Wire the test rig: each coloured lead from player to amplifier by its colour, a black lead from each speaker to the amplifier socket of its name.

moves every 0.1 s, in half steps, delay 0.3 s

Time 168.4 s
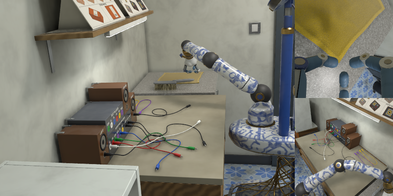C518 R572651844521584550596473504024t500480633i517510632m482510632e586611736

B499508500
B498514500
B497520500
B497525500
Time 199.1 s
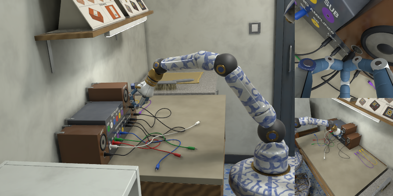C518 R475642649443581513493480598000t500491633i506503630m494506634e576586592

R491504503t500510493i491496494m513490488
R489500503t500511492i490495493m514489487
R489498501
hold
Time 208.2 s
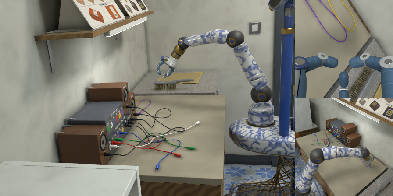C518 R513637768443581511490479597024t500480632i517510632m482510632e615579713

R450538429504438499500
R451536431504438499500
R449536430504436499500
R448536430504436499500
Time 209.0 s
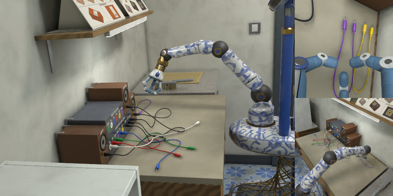C518 R491653735455584470419475552024t500480632i518509632m482510632e596593721

R475534462499482502500
R484524478
R492510491500500500500
R499502497
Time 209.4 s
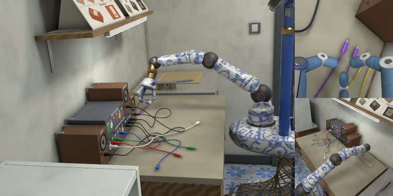C518 R482663721465584458407473524024t500480632i518510632m482510632e582608723

hold
hold
R495506496500494500500
R491514491500486500500
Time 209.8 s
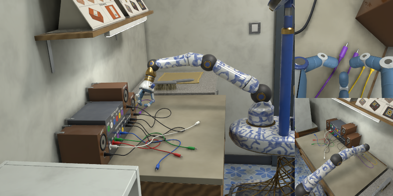C518 R481665719466584458406473523024t500480632i518510632m482510632e580611722

R487524487500482500500
R488526485499482502500
R491528491499488502500
R495526496
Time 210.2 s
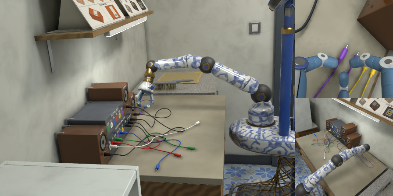C518 R479667718469584456405473517024t500480632i518510632m482510632e578614723

R500520500
R500514500500500500500
R500508500
hold
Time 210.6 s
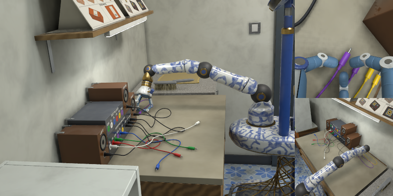C518 R478673716471584454404473510024t500480632i518510632m482510632e574621723

hold
R500504500
Rt500500501i500500501
R498504499
hold
Rt500499501
hold
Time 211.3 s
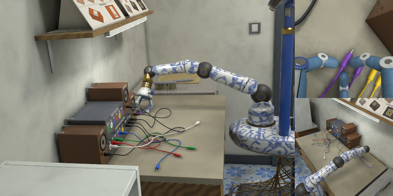C518 R478674716471584454404473510024t500481632i518510632m482510632e574622723

Rt500502500i497499499m502499500
Rt500505500i495498499m504497500
Ri495498500
Rt500504500i496498500m504497500
Rt500504500i496498500m504497500
Ri500499500m504498500
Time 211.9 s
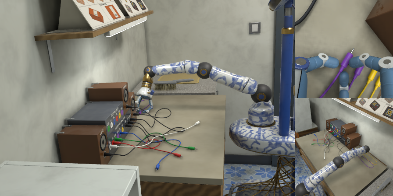C518 R478674716472584454404473510020t500482632i516509632m484510632e574622723

Rt500504500m499500500
Rt500500499i498500499m501499499
Rt500502498i495498498m504497497
Rt500503498i494497497m505496497
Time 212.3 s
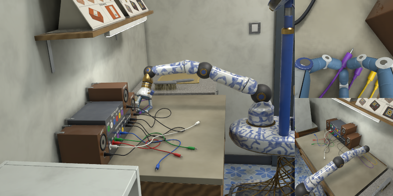C518 R478674716471584454404473510012t500487633i513507632m488507633e574622723

Rm505497497
hold
Rt500504498i497498499m505497497
hold
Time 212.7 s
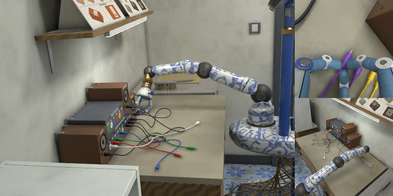C518 R478674716471584453404472510009t500487632i511506631m489507632e574622723

Rm503498498
R500500500m503497497
R500492500
R500480500t500503498m504497497
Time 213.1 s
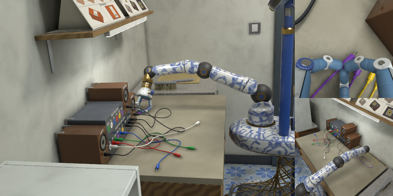C518 R478674716471584454404472510005t500489632i508505629m491506632e574622723

R500470500t500504497i498499500m505496497
R500466500t500504498i497498499m506496497
R500464500m505496497
R500460500t500505498i497498499m506495496
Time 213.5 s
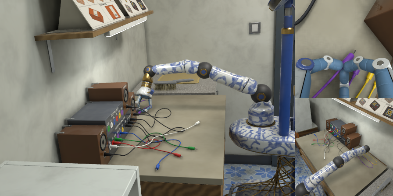C518 R478673716471584454404473510003t500489632i507504629m491506631e574622723

R500462500t500506496i495498497m508494494
R500466500
R500480500t500507496
Ri495497497
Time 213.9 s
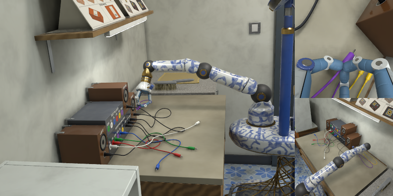C518 R478665716471584454404473510002t500490632i506503629m492506632e573623723

hold
hold
R509488497
R523472495
